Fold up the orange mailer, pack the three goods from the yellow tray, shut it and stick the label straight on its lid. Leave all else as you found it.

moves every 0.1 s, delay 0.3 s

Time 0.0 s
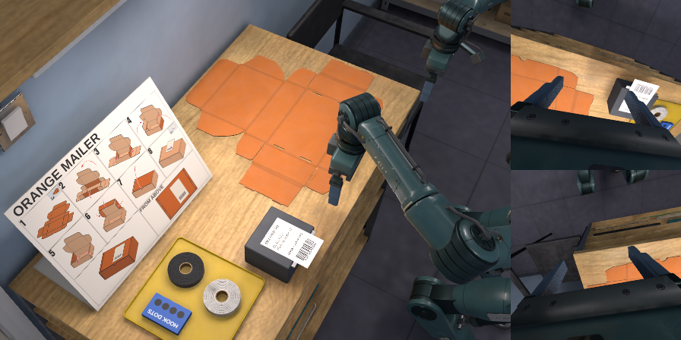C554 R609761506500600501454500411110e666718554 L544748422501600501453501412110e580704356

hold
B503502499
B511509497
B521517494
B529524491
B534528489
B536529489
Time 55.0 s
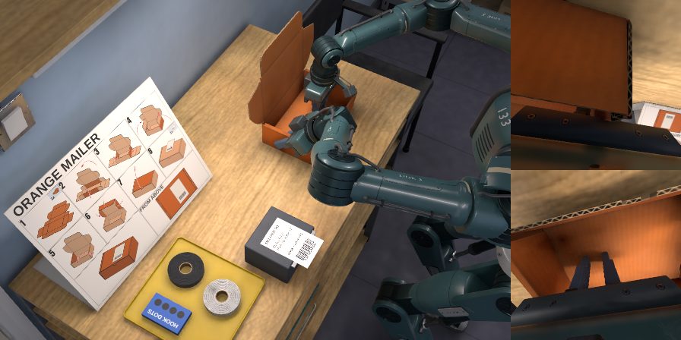C554 R538785503499600500450499414022e608721531 L513782476444575535448501415014e531703392

R500494501 L499498500501500502495
L500499500501500501495
hold
hold
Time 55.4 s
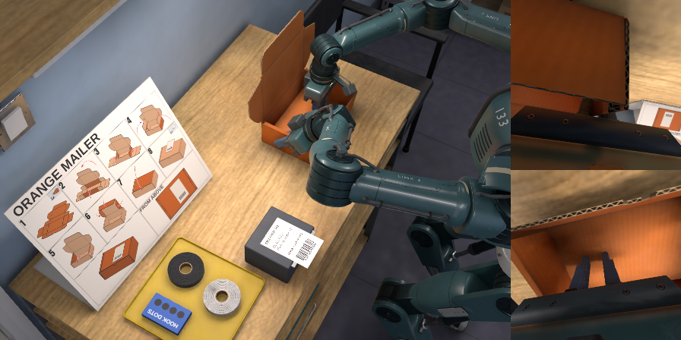C554 R538784503500600500450499414022e608721531 L513781475444575535448500415009e531702391

hold
hold
R501501499
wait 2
R500500500
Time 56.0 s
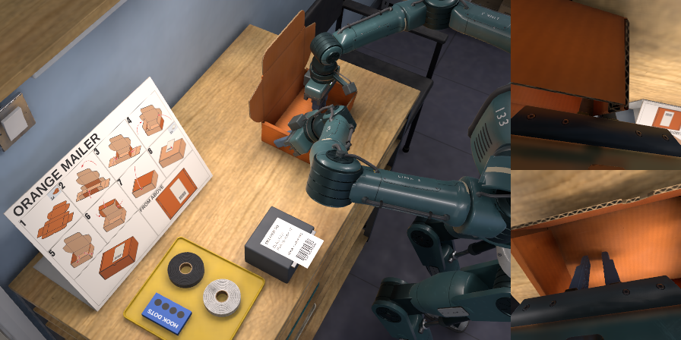C554 R538783503500600500450500414022e608720531 L513781475443574535448500415008e531702391

hold
R500499500 L500501500500500500507
R500482500 L500506500
R500460500500500500508e501477503 L500511500
R500448501500499500500 L500514500e500507506
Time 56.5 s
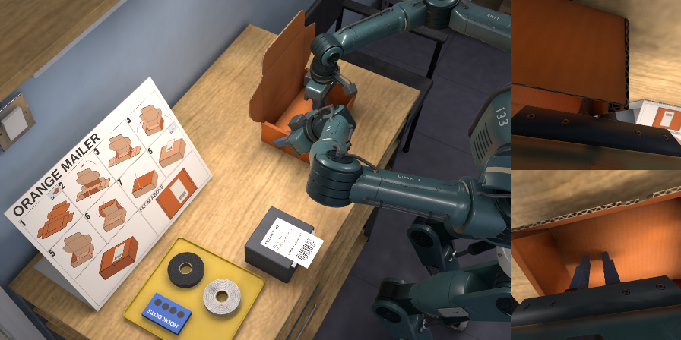C554 R538783503500600500450500414022e609720531 L513781475443574535448500415008e531702391

R501448503499497500500 L501518500e500508507
R504461507499491501500 L501519499500500501507
R508477512499485502500 L501520499
R509485515498483502500
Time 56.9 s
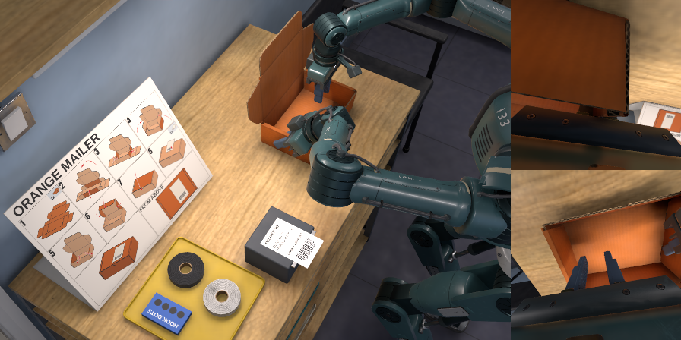C554 R539766503499600500451500413030e609712532 L512782475443575535448500415009e531703392

R509486515498482503500
R509486514498482503500
R509486515498482502500 L500518500501500501512
R509487515498482502500
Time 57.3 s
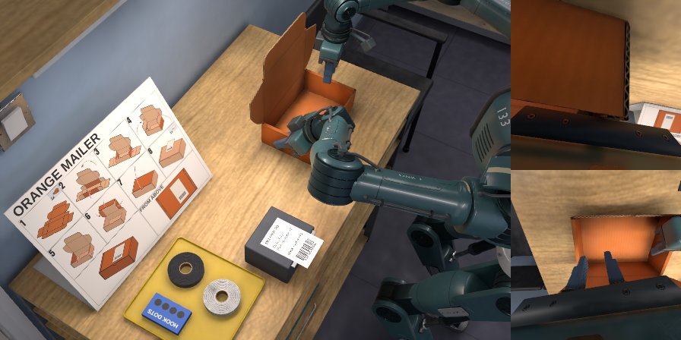C554 R543754508496600497471496404030e614706537 L512782475444575535448500415009e531703393

R509487514498482503500 L500516499
R509486514498482503500 L500515499
R510486514498482502500 L500512499
R508486514498483502500 L500497499497500499500
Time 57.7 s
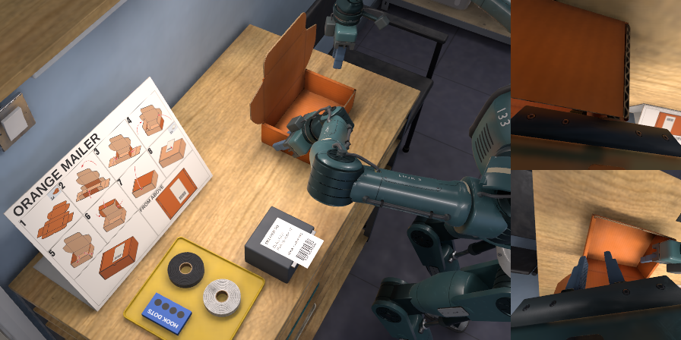C554 R548748514492599493499493400030e621705542 L513783475445576535448501415021e531703392

R506487514498483503500 L502476497494499493500
R502487513498482503500 L501454497494499491500
R498487512499482503500 L503450493493500489540e507466490
R493489512499482503500 L497465479494500489540
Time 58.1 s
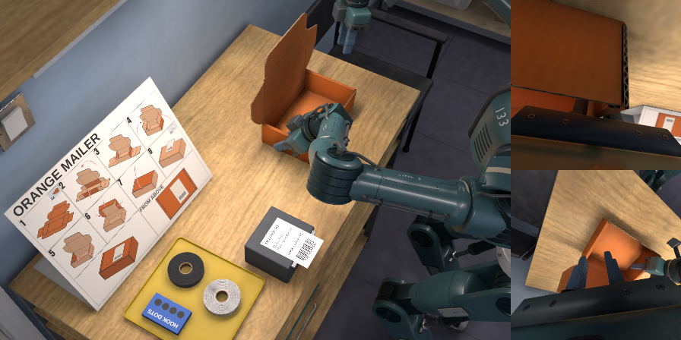C554 R552742521490599488526491404030e628705546 L513781475449580531448500415021e531702392

R491490512498482503500e494494496 L489482463495500492540
R490491511498482503500 L483495453496499494534
R491490512499482503500 L480500452498499496500
R489491514499482503500 L477503453499500497500
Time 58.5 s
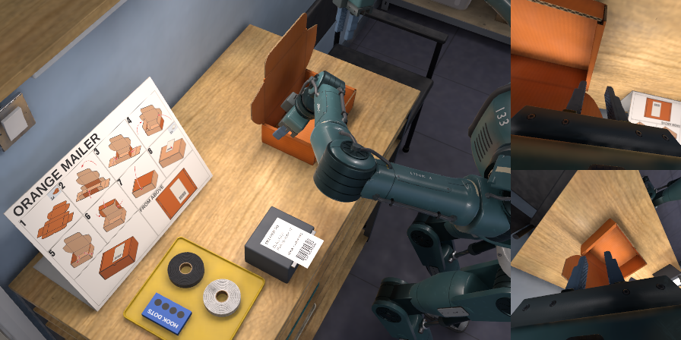C554 R550736526489598483552491415030e628704547 L512763468462590523448500414038e533690386

R486493516498482504500 L475505455498500498500e505507462
R483497519498484503500 L477506461e506504471
R482501521499488502500 L481504470
R481503520500490502500 L484503475499499499500
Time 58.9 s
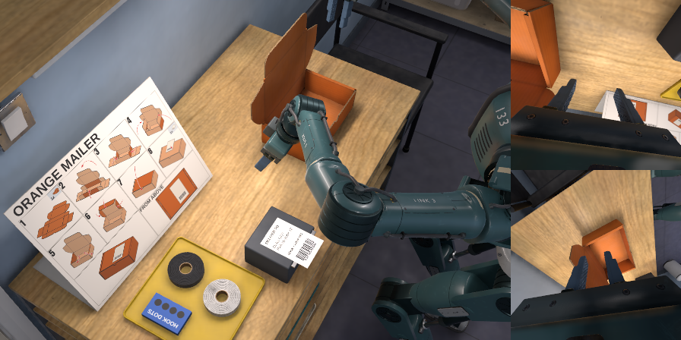C554 R546732532490597478574492433030e624701544 L503763447468592520449501414068e534692367

R484503516500492502500 L483504472
R492502509500496501500 L478505464499500499500
L475506458499500499500
L474506456499500499500e509508478
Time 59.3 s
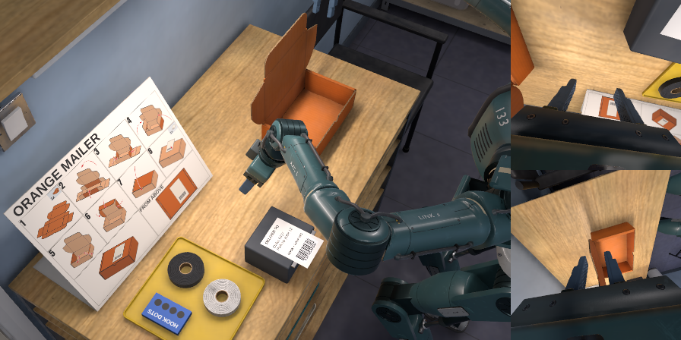C554 R538732541492596474585494448030e614700535 L494765434469593519449500414068e536694356

L473506456499500498500e509508480
L472505456e507508484
L473506455499499499500e506508487
L473506456499499499500e505508490
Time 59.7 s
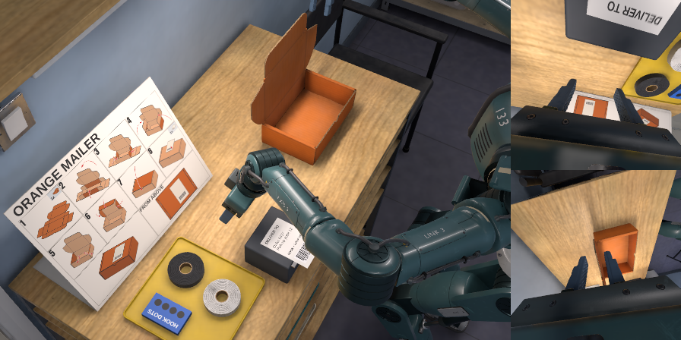C554 R537732542492596474586494449030e610699531 L483767416470594518449500414068e540698345

L473506457499500498500e503507494
L473506456e501506497
L474506456499500499500e499506500
L474505456499499499500e496506504
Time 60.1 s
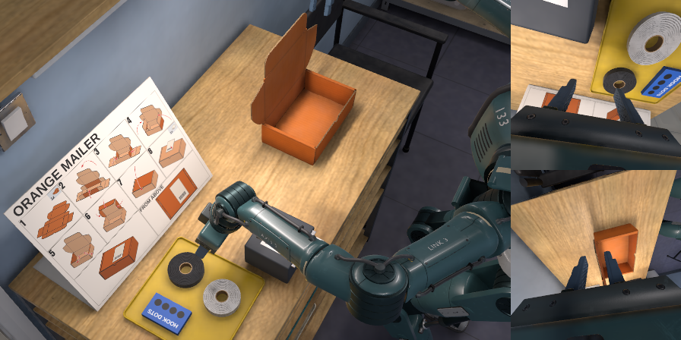C554 R537732542492596475586494449030e610699531 L471769396472595517450501414068e542702339

L473505457499499499500
L473506456499500499500
L478505464499500499500
L488502480
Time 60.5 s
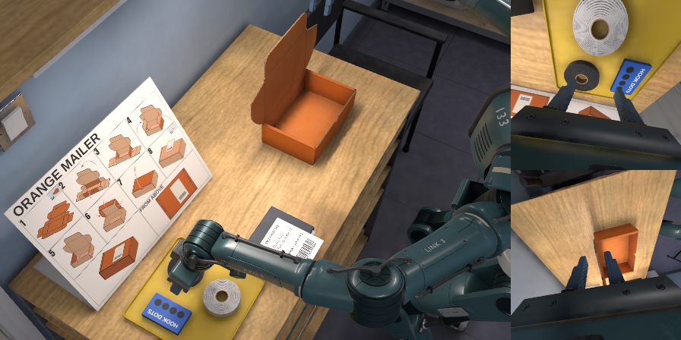C554 R537732542492596475586494449030e610699531 L459772376474595516450501413068e542705339

hold
hold
hold
L497513499500499500500
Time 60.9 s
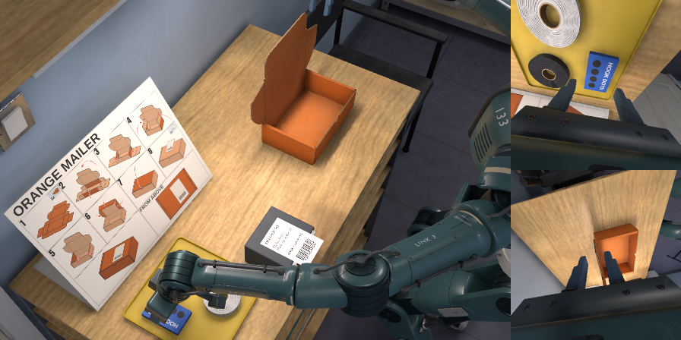C554 R537732542492596475586494449030e610699531 L451773364475596515450501413068e538708345

L495525499500498500500
L496528499
L498522499
L499512500
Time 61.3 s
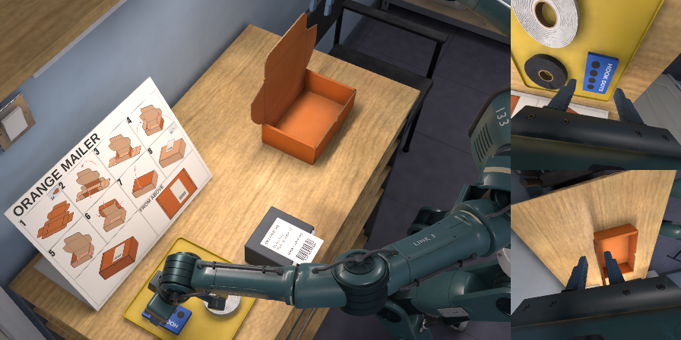C554 R537732542492596475586494449030e610699531 L450777364475596515451501413068e538709345

L500504500
hold
L500500500500500500497
L500500500
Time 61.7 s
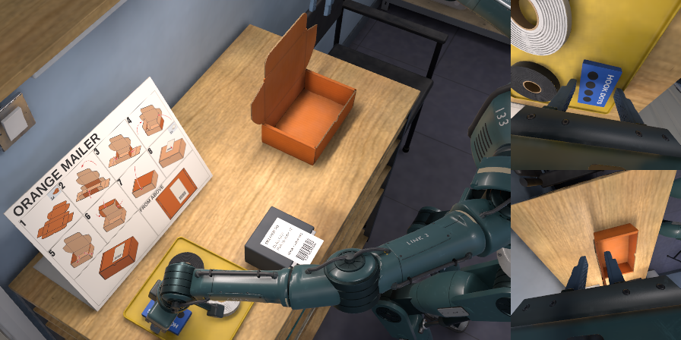C554 R537732542492596475586494449030e610699531 L449785364475596514452501412068e536714349

L500500500500500500497
hold
L500500500500500500497
hold
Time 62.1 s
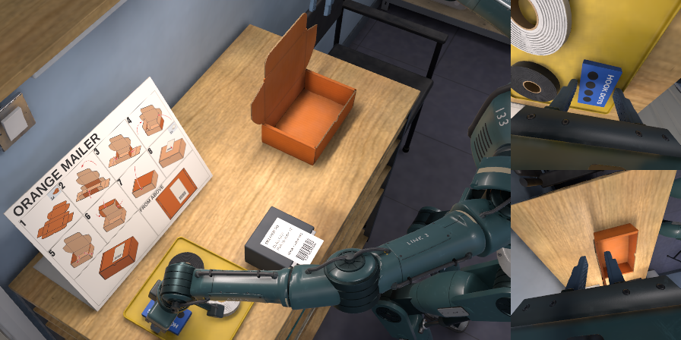C554 R537732542492596475586494449030e610699531 L449785364475596515452501412062e536714349

L500500500500500500497
hold
L500500500500500500497
hold
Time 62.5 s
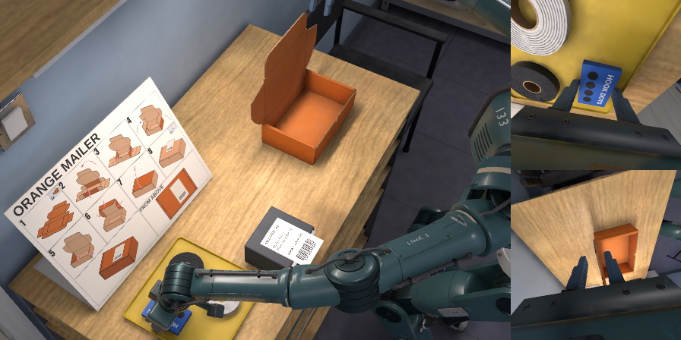C554 R537732542492596475586494449030e610699531 L449785364475596515452501412056e536714349

L500500500500500500497
hold
L501497501
Re500501500 L503482505500500500497e503486493
L507468511
L516473526
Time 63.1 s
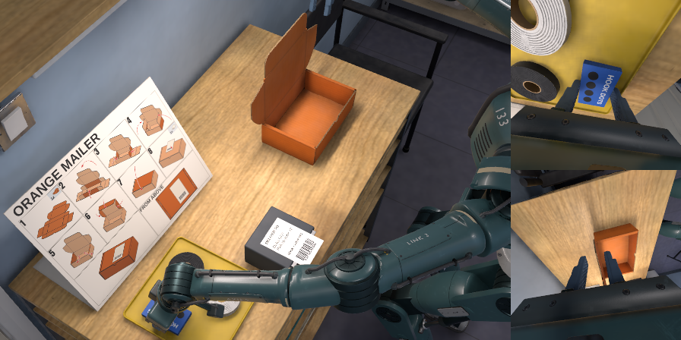C554 R537732542492596475586494449030e610699531 L449785364475596515452501412054e536714349

L524486538
L528492545
L528494545500501500500
L528494545
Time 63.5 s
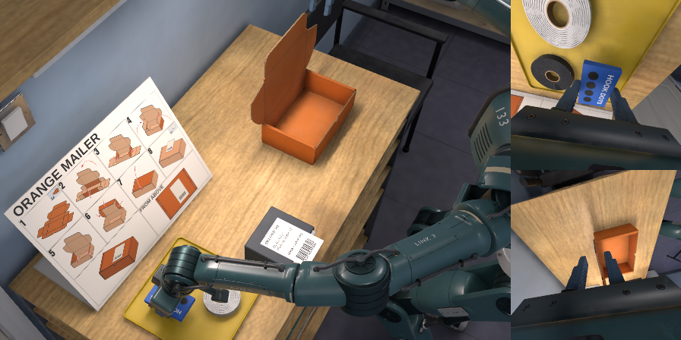C554 R537732542492596474586494449030e610699531 L452776368474596515452500412053e539708344

L528494546
L528494546500500500500
L528494546500501500500
L528494545e494489514
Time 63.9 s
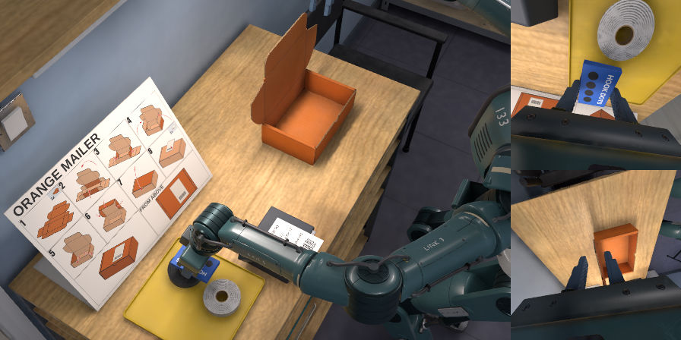C554 R537732542492596475586494449030e610699531 L466772390475596514451500413053e541704340

L528494545
R500500500 L528494546
L528494545500501500500
L528494545
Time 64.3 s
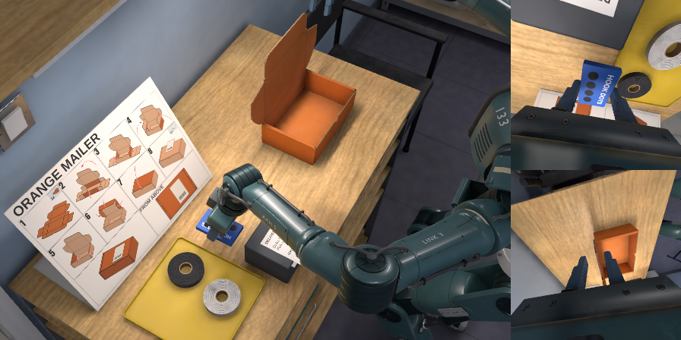C554 R537732542492596475586494449030e610699531 L479770410475596514450500413053e539701345

L528494545e492489529
L528495546e493488532
L527495545501501500500e494490534
L527496546e495492536
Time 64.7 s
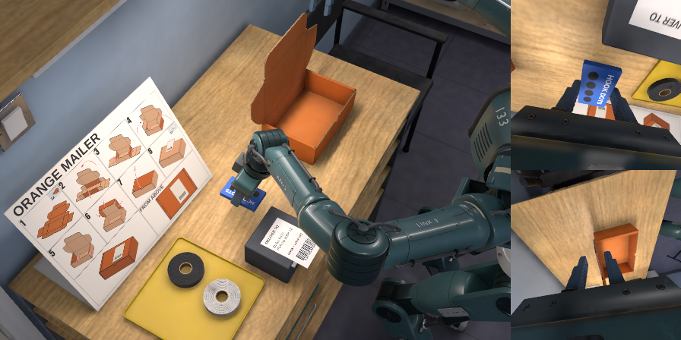C554 R537732542492596475586494449030e610699531 L490767427475596514450500414053e535698355

L527497546e497492539
L527498546
L527497547
L527498546
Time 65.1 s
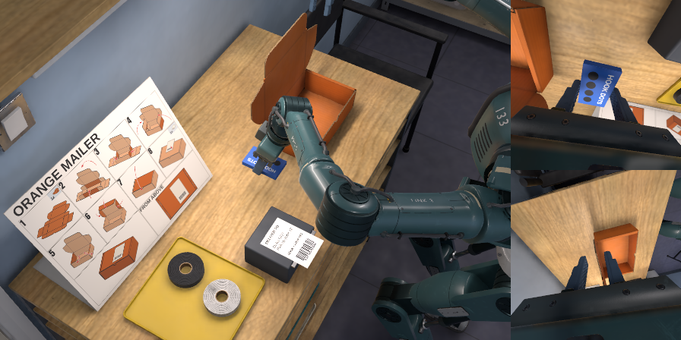C554 R537732542492596475586494449030e610699531 L504765450475596515449500414053e533693370

L527498546
L526498547e509498545
L526499547500501501500e513498546
L527499546e515502544
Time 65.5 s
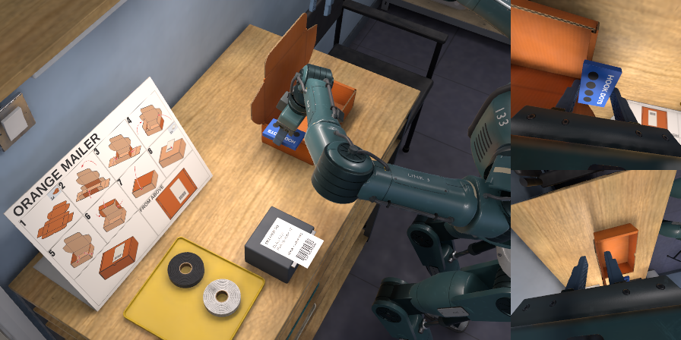C554 R537732542492596475586494449030e610699531 L516764470475596515449500414053e533692389

L527498546e517505543
L526497547e521506543
L525499543e523507541
L516499526
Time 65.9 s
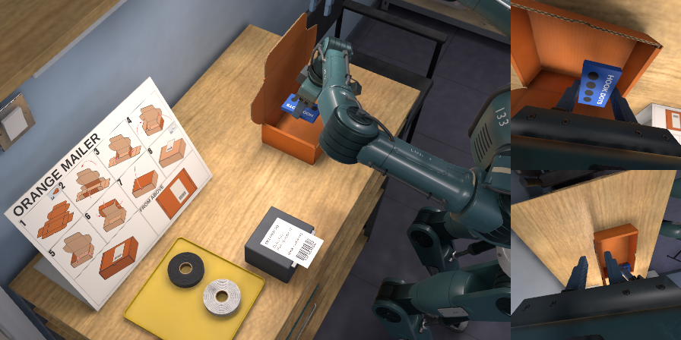C554 R537732542492596475586494449030e610699531 L528764491475596515448500414053e538692410

L505499508
hold
hold
hold
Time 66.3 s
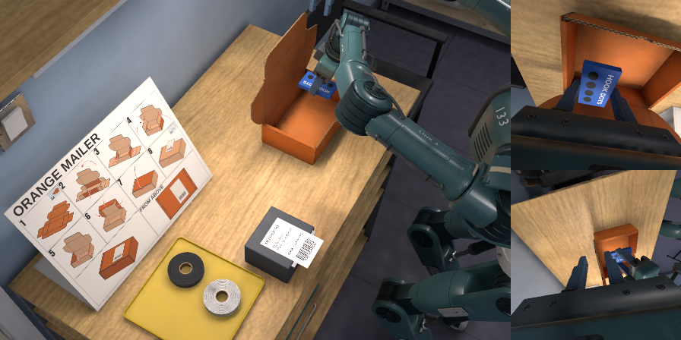C554 R537732542492596474586494449030e610699531 L538763508475596515448499414053e547694426

hold
L499519500
L499538501
L500544501
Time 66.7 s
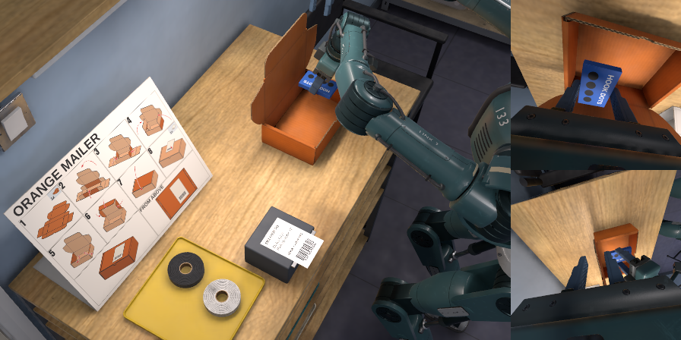C554 R537732542492596475586494449030e610699531 L538763508475596515448500414053e547694426

L500539500e500520505
L500530500e502513505
L500520500500500500511
L500510500
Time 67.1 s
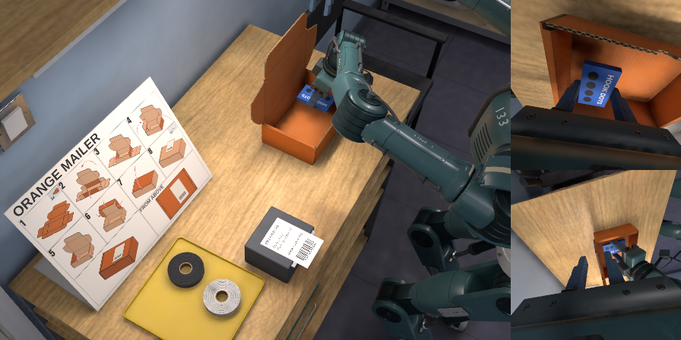C554 R537732542492596475586494449030e610699531 L538776508475596515448500414053e546702428

L500503500
hold
L500496500
L500477500
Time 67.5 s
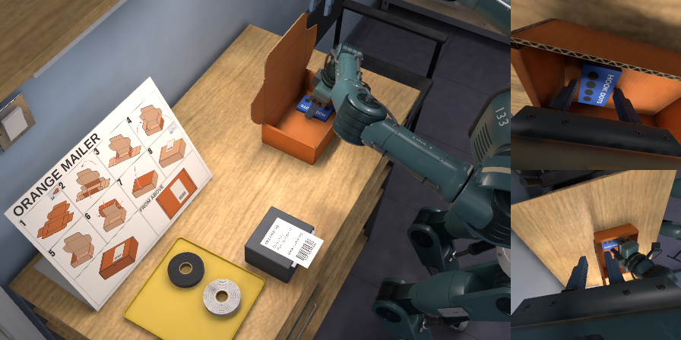C554 R537732542492596475586494449030e610699531 L538785508475596515448500414064e547706429

L500456499501500500530
L499448496e497471489
L496452490499500499500e497472486
L488470474498500498500e488481474
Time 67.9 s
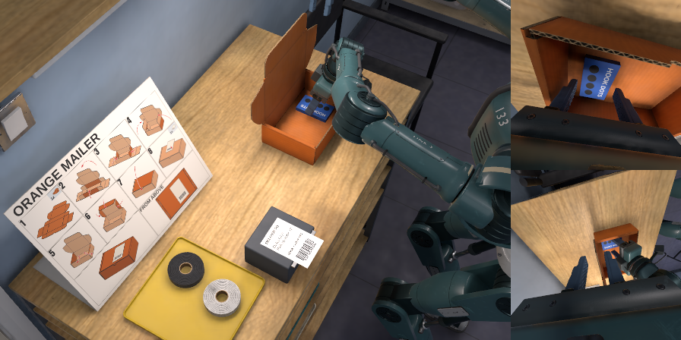C554 R537732542492596474586494449030e610699531 L538781508475596515448500414064e546704429

L481490459499500497500e480488462
L477499452499500497500
L478500451498500497500
L478500451498500498500
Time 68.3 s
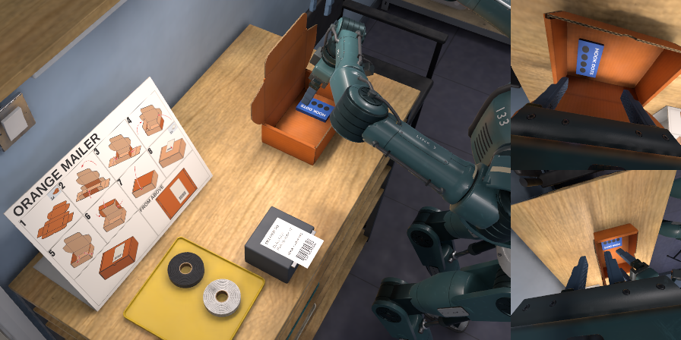C554 R537732542492596474586494449030e610699531 L535762500477596514448500414094e543693421

L478501452498500498500e489498456
L478501452498500497500e492499457
L478500452498500497500e494502457
L477500452498500497500e497502458
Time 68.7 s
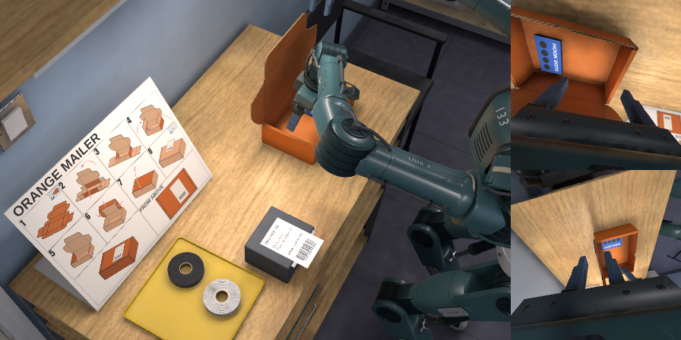C554 R537732542492596474586494449030e610699531 L524762479480597513448500415094e535691400

L476501453498500497500e499504461
L474501453498499497500e501505462
L472501453498499497500e503505465
L471500455498500498500
